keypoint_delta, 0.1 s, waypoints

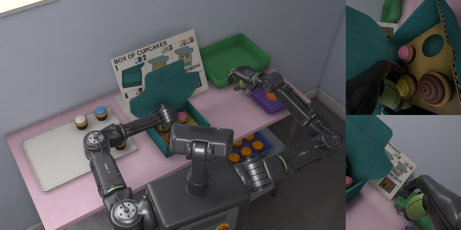R 242 1215 1283, -27 91 33, -57 -42 71, 22, tips 15 28 125, 24 65 125, 6 65 126, -10 40 66, -21 39 59. L -53 1374 1199, -38 92 14, -41 -3 -91, 52, tips 15 -12 125, 24 -80 125, 6 -79 125, -10 -40 62, -22 -40 56. Base. Camera 1422, -1 74 68, 100 1 0

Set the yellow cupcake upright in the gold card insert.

R500500499501501499496497505t500500500i500500500r500500500l500500500 L500502507501496496490504470t500496500i500502500m500501500r500500500l500500500 B501500500
